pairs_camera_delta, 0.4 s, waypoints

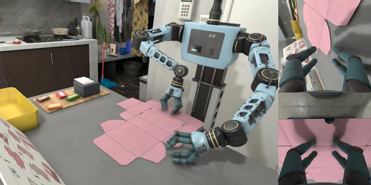R 166 95 1031, -25 94 21, 74 33 -58, 40, tips 18 -28 131, 19 28 131, -19 28 131, -19 -28 131. L 127 218 699, -86 37 34, 45 87 20, 40, tips 18 28 131, 19 -28 131, -19 -28 131, -19 28 131. Base. Camera 1334, 8 -91 -40

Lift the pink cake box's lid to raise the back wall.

R: position x=-1 y=+10 z=+5 grip=+1 thumb thumb_x=+0 thumb_y=+0 thumb_z=+0 index index_x=+0 index_y=+0 index_z=+0 middle middle_x=+0 middle_y=+0 middle_z=+0 ring ring_x=+0 ring_y=+0 ring_z=+0 | L: position x=-1 y=+0 z=+1 grip=+1 index index_x=+0 index_y=-1 index_z=+0 middle middle_x=+0 middle_y=-1 middle_z=+0 ring ring_x=+0 ring_y=+1 ring_z=+0 | base forward=+0 left=+0 turn_left=+0.0
